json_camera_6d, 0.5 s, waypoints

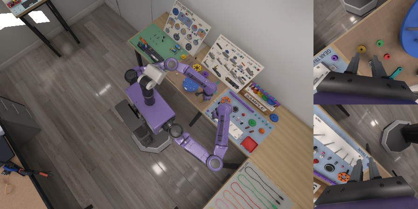R 441 96 1254, 3 31 95, -99 15 -1, 21. L 400 -54 1408, 4 31 95, 1 -95 31, 37. Base. Camera 1374, -4 -31 -95
{"right": {"position": [0.441, 0.096, 1.254], "rotation": [0.146, 0.939, -0.313, -0.989, 0.149, -0.014], "gripper": 0.021}, "left": {"position": [0.400, -0.054, 1.408], "rotation": [-0.999, -0.002, 0.038, 0.014, -0.950, 0.311], "gripper": 0.037}, "base": [0.000, 0.000, 0.000]}

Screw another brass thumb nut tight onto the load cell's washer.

{"right": {"position": [0.441, 0.096, 1.254], "rotation": [0.145, 0.938, -0.313, -0.989, 0.149, -0.014], "gripper": 0.021}, "left": {"position": [0.383, -0.034, 1.424], "rotation": [-0.999, -0.028, 0.047, 0.042, -0.950, 0.310], "gripper": 0.037}, "base": [0.000, 0.000, 0.000]}
